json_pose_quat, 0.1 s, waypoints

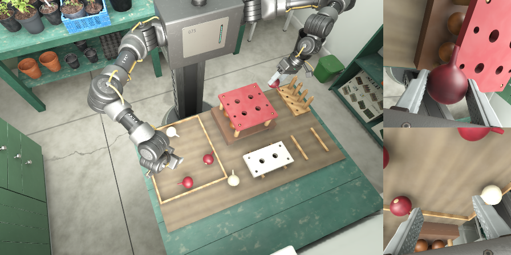R 534 -302 133, -32 39 -86, -78 -63 0, 68. L 388 257 219, 0 -46 -89, 9 -88 46, 50. Base. Camera 910 -359 1068, -45 17 -88, 36 93 0
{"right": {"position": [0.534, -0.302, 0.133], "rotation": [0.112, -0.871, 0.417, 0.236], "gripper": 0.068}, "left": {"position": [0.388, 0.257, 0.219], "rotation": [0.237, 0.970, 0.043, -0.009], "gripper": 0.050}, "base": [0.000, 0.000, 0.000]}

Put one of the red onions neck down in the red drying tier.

{"right": {"rotation": [0.114, -0.874, 0.411, 0.233]}, "left": {"position": [0.398, 0.241, 0.220], "rotation": [0.310, 0.939, 0.142, -0.044], "gripper": 0.045}}
